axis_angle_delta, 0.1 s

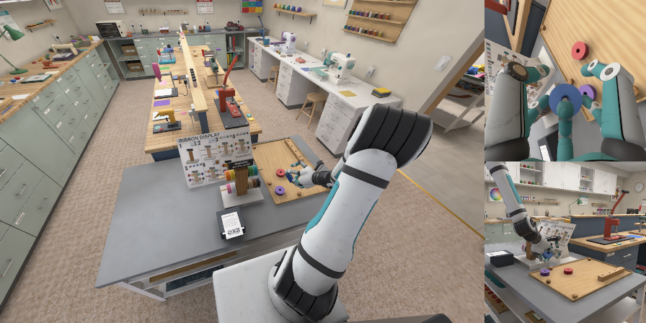R 506 -253 146, 73 28 -63, -68 34 -64, 57, tips 0 -53 147, 50 -17 147, 21 29 148, 13 -17 94, -33 -10 148. Base. Camera 19 162 844, 67 -20 -71, -28 -96 0

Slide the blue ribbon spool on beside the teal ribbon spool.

position: 0.2 2.2 1.6; rotation: 0.99 0.16 0.00 9.4; gripper: 4.2; thumb: 0.0 0.0 0.0; index: 0.0 0.0 0.0; middle: -0.6 -0.5 -0.2; ring: 0.0 0.0 0.0; little: 0.7 0.4 -0.2
base: 0.0 0.0 0.0
